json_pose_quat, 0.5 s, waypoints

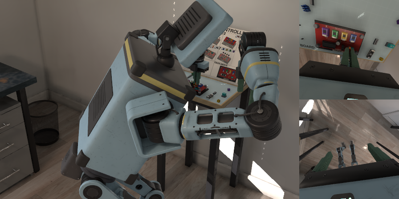R 411 -132 1102, 0 0 -100, 0 -100 0, 110. L 379 454 878, 1 0 -100, 71 -71 1, 4. Base. Camera -87 -1296 1757, 11 87 -48, 99 -12 0
{"right": {"position": [0.411, -0.132, 1.102], "rotation": [0.000, -1.000, 0.000, 0.000], "gripper": 0.110}, "left": {"position": [0.379, 0.454, 0.878], "rotation": [0.004, 0.924, 0.382, 0.004], "gripper": 0.004}, "base": [0.000, 0.000, 0.000]}

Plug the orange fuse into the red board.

{"left": {"position": [0.359, 0.463, 0.872], "rotation": [0.000, 0.924, 0.382, 0.001], "gripper": 0.000}}
